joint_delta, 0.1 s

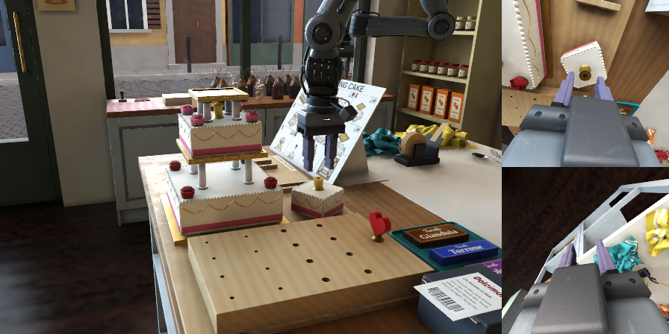R joints -30 6 -1 127 34 -99 54, 249 -298 987, -1 1 -100, -100 -9 1, 40. L joints 10 84 -75 89 -25 -5 37, 181 582 885, 0 0 -100, -81 -59 0, 42. Torso joints 648. Base. Camera 40 1490 1182, 30 -90 -32, -95 -32 0

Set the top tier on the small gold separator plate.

R500499500500500500500500 L499495500494502498498500 B500500500
